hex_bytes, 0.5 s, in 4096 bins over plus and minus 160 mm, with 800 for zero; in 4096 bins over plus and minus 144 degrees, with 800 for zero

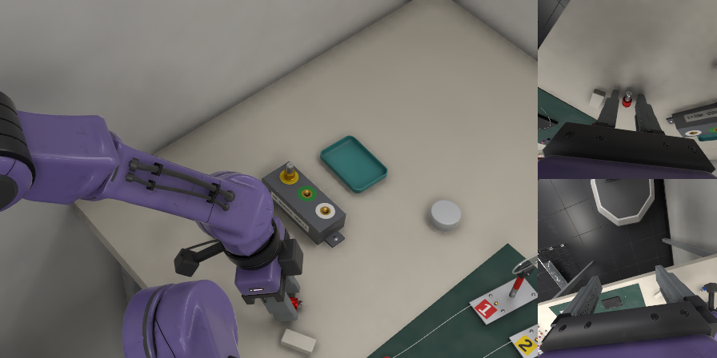R -44 823 318, 0 100 0, -55 0 84, 94. L 61 1003 572, 34 94 -3, 9 0 100, 31. Camera 1021, 3 79 61, 100 -4 0

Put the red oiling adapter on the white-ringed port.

8008008008008008000007FE8017FD7FE8007F9E4F
